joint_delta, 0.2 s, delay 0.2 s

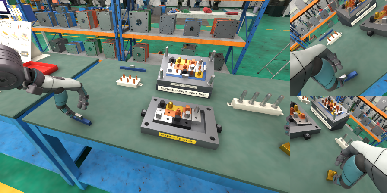R joints 144 85 -105 124 80 -57 21, 637 -371 74, 0 -1 -100, 93 38 -1, 29, tips 21 33 153, 34 83 154, 9 82 154. L joints 136 96 -97 137 71 -62 36, 551 393 67, 0 0 -100, -99 16 0, 27, tips 21 -34 153, 34 -82 155, 9 -82 154. Torso joints 282. Base. Camera 260 25 425, 76 23 -61, 29 -96 0

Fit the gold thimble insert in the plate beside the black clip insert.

R470502491502469533509491t500504500i500495500m500493500 L500500500500500500500501t500500500m500500500
